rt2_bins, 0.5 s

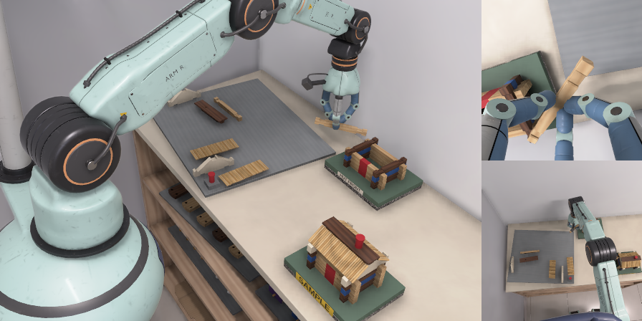R 646 67 110, -3 -6 -100, 76 65 -6, 8, tips 0 -15 147, 7 8 144, -6 8 144. Base. Camera -150 -672 828, 44 65 -63, 83 -56 0

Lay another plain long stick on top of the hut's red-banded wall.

0 126 96 130 120 127 56 255 128 128 128 128 128 128 128 128 128 128 128 128
